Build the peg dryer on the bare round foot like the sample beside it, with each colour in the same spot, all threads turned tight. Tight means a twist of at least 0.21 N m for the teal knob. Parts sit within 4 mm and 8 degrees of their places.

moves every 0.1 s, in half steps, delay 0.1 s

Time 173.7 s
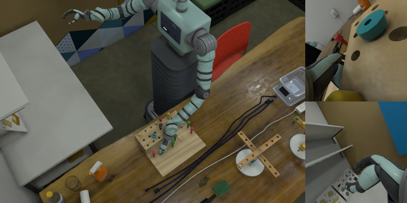C561 R363813570419523446442485580042t513512604i518567605m503567605e436853627 L505956416500600500542500591031t512490591i513430591m505463562e566875476

Lt501495500i501505500
hold
Lt501495500i500505500
Lt501495500i500505500
L504500501i500505500
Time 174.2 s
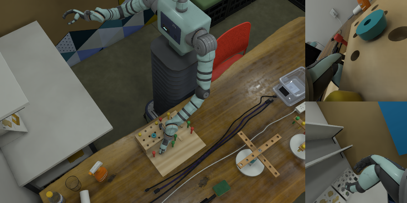C561 R363813570419523446442485580042t513512604i518567605m503567605e436853627 L505956416500600500542500591026t513487591i513434591m505463562e566876476

L504500501i501505500
Li501505500
Li500500501
Lt500500499i500501500
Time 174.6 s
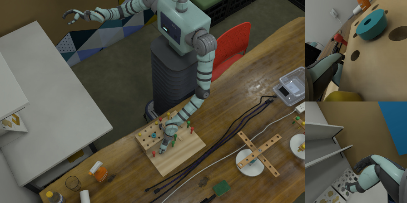C561 R363813569419523446442485580042t513512604i518567605m503567605e436853627 L505956416500600500542500591021t513484591i514438591m505463562e566876477

L504498501t500498499i500503499m500500497
L502492501
L502484501t500496499i500505499
L502478501i501505499m500500497
